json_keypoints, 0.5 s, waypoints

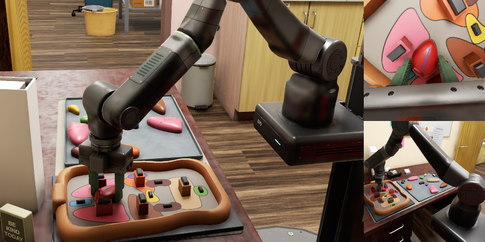R 658 199 789, 0 1 -100, -84 55 0, 49. Camera 750 1120 1401, -25 -87 -42, -97 25 5
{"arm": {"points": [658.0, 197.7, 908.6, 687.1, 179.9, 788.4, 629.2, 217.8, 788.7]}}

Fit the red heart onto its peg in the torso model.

{"arm": {"points": [658.3, 197.5, 908.3, 692.0, 176.6, 788.1, 624.8, 220.5, 788.5]}}
